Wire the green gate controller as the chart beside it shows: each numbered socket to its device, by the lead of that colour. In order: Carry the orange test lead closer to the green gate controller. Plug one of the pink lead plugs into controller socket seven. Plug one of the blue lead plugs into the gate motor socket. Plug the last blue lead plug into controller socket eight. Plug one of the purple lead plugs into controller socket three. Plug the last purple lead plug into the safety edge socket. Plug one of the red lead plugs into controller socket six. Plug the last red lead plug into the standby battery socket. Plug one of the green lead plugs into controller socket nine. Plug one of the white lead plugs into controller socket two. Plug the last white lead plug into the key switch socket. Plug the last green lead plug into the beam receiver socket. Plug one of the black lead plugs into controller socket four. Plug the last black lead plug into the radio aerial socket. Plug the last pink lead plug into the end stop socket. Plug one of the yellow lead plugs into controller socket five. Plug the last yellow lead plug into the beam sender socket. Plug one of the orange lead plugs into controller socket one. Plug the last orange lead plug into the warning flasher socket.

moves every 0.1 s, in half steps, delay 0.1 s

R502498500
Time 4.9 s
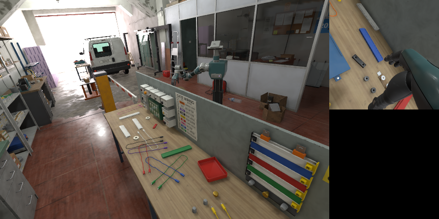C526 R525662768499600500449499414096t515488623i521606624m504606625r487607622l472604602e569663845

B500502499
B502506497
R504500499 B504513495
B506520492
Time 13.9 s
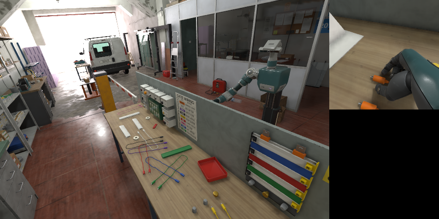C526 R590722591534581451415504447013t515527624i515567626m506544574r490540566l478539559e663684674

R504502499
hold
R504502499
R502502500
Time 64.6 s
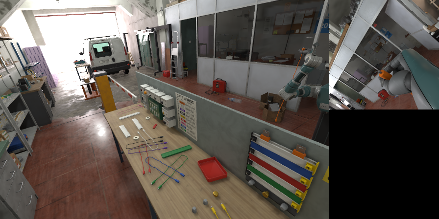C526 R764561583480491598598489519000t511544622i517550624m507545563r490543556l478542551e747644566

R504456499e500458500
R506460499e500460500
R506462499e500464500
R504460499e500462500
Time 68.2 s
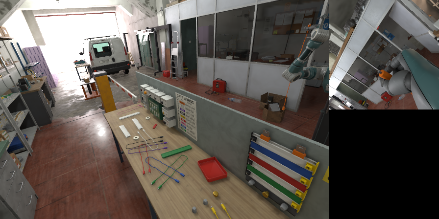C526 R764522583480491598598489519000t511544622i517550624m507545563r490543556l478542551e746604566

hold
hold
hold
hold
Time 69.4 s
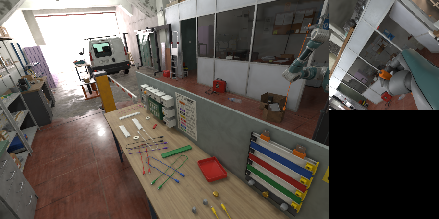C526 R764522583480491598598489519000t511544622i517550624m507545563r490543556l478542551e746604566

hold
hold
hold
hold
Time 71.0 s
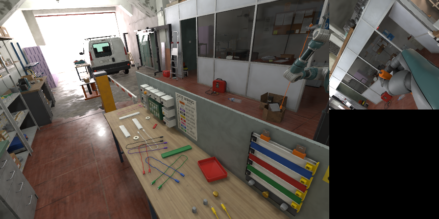C526 R765522579480491598598489519000t511544622i517550624m507545563r490543556l478542551e748604562

R504500499 B506528500
B508533500
B509537500
B510540500
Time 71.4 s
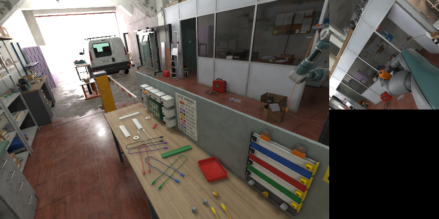C526 R768522568480491598598489519000t511544622i517550624m507545563r490543556l478542551e751604551

B510544500
B511547500
B512551500
B513554500
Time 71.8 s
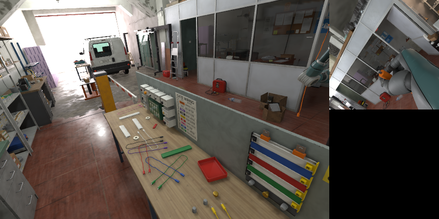C526 R774522550480491598598489519000t511544622i517550624m507545563r490543556l478542551e756604533

B513557499
B514559499
B514562500
B515564500
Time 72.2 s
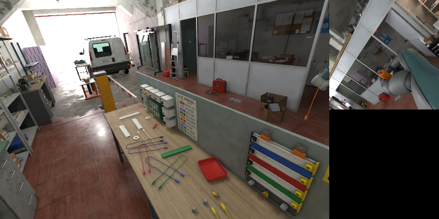C526 R781522527480491598598489519000t511544622i517550624m507545563r490543556l478542551e763604510

B516566500
B516568500
B516570500
B516571500
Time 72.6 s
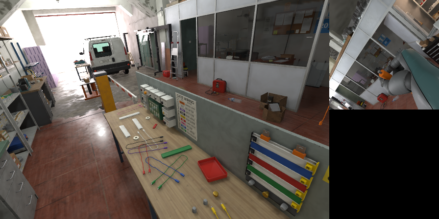C526 R789522500480491598598489519000t511544622i517550624m507545563r490543556l478542551e771604483

B517571500
B517572500
B517572500
B517573500
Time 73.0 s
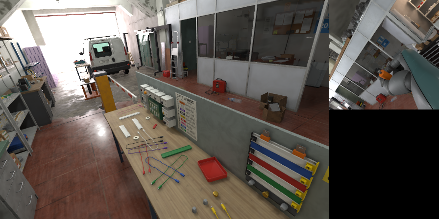C526 R798522470480491598598489519000t511544622i517550624m507545563r490543556l478542551e780604454

B517572500
B517572500
B517571500
B517570499
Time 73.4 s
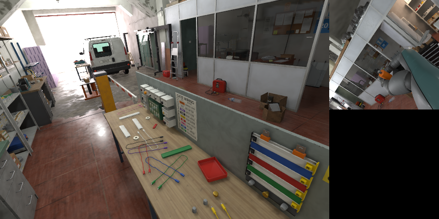C526 R807522440480491598598489519000t511544622i517550624m507545563r490543556l478542551e789604424

B516568499
B516567500
B515565500
B515563500
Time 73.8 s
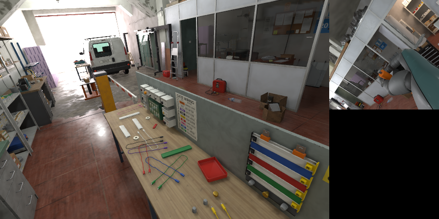C526 R815522412480491598598489519000t511544622i517550624m507545563r490543556l478542551e798604396

B514560500
B514558500
B513555500
B512552500
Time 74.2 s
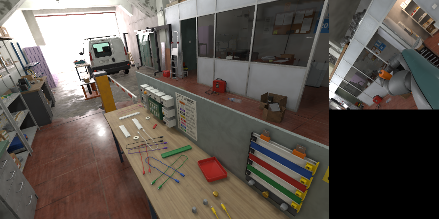C526 R823522387480491598598489519000t511544622i517550624m507545563r490543556l478542551e805604371

B511549500
B511545500
B510541500
B509537500
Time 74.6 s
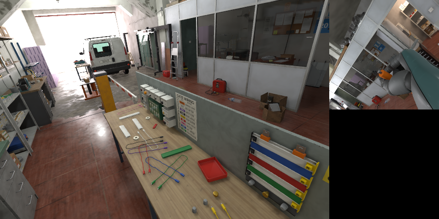C526 R829522366480491598598489519000t511544622i517550624m507545563r490543556l478542551e812604350

B508534500
B507530500
B506526500
B505521499
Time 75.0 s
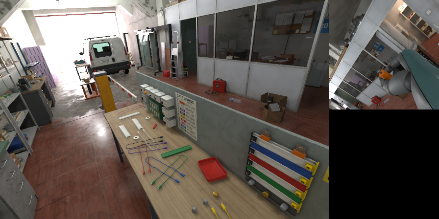C526 R833522352480491598598489519000t511544622i517550624m507545563r490543556l478542551e816604336

B504517499
B503512500
B502508500
hold
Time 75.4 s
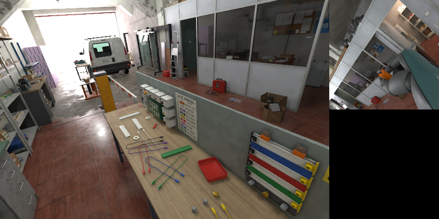C526 R836522345480491598598489519000t511544622i517550624m507545563r490543556l478542551e818604329

B500503497
B500507492
B501513483
B502519476
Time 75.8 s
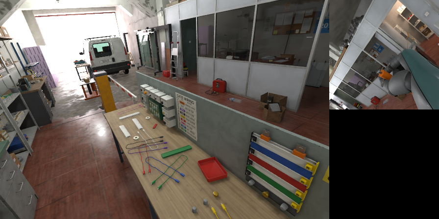C526 R836522345481491598598489518000t511544622i517550624m507545563r490543556l478542551e819604328

B502524469
B502530462
B503534455
B504539449
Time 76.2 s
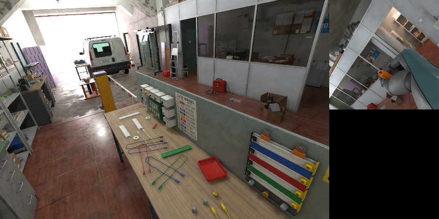C526 R841522343490491599599489509000t511544622i517550624m507545563r490543556l478542551e823604328

B505543444
B506547438
B507551433
B507554428
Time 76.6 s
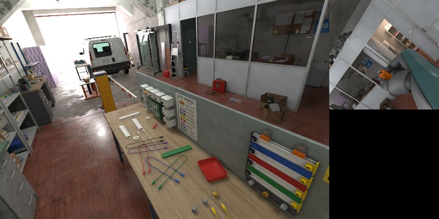C526 R851522341506491599599489493000t511544622i517550624m507545563r490543556l478542551e829604329

B507557424
B508560421
B508562418
B509564416
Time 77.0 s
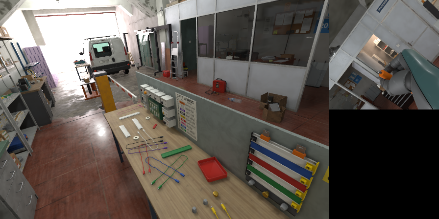C526 R862522335527491596595489472000t511544622i517550624m507545563r490543556l478542551e839604328

B509565414
B510566413
B510566412
B509566413
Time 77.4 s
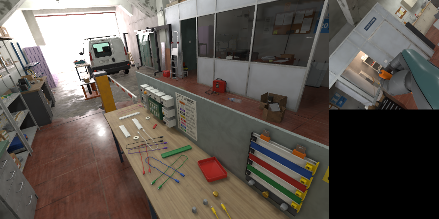C526 R873522325550491586585489449000t511544622i517550624m507545563r490543556l478542551e849604325

B509566413
B509565415
B509563416
B508561420
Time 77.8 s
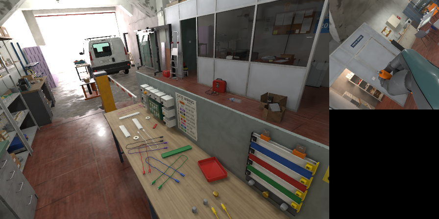C526 R882522313570491571570489429000t511544622i517550624m507545563r490543556l478542551e858604319

B508559422
B507556426
B507552430
B506549436
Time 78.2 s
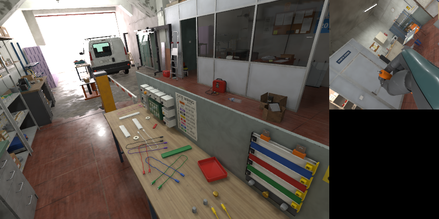C526 R886522301584491553552489415000t511544622i517550624m507545563r490543556l478542551e865604312

B505545441
B504541446
B504536452
B503532458
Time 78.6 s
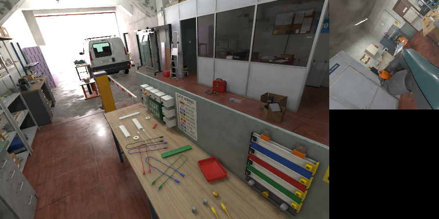C526 R888522291592491537536489407000t511544622i517550624m507545563r490543556l478542551e869604305

B502526465
B502521472
B501516479
B501511486
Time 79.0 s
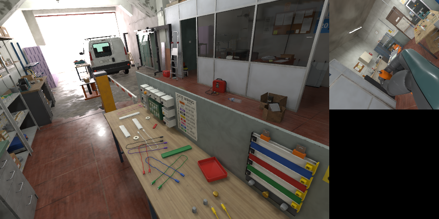C526 R888522284596491527526489404000t511544622i517550624m507545563r490543556l478542551e871604301

hold
hold
hold
hold
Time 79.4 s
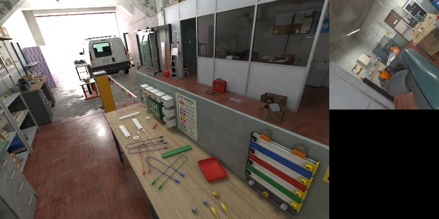C526 R888522283596491525524489403000t511544622i517550624m507545563r490543556l478542551e871604300

hold
hold
hold
hold
